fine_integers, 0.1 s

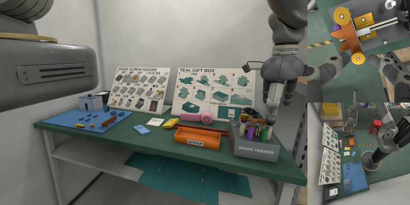R 490 -468 955, 0 0 -100, 96 -28 0, 31, tips 0 -28 176, 30 122 159, 0 26 178, -30 125 157. Base. Camera -99 -325 1130, 87 40 -27, 42 -91 -1
48951,-46820,95456,25106,18856,37,3125,0,-2836,17616,3034,12220,15927,0,2620,17811,-3034,12466,15670,0,0,0

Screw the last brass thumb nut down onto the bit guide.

48888,-46780,95421,20058,24166,34,3097,0,-2882,17616,3034,12483,15676,0,2680,17779,-3034,12471,15664,2,-11,1
